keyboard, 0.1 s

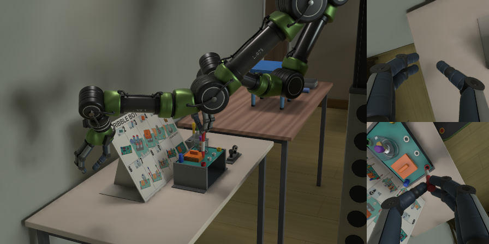R 52 589 1658, 4 100 -5, 57 -6 -82, 2, tips 0 -8 144, 12 11 146, -12 11 146. L -307 626 1432, -38 92 6, 69 24 68, 30, tips 0 24 145, 12 -23 147, -12 -23 146. Base. Camera 1579, -1 32 95, 100 2 0

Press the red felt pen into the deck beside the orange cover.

R> f3 k1 x2 L> x1
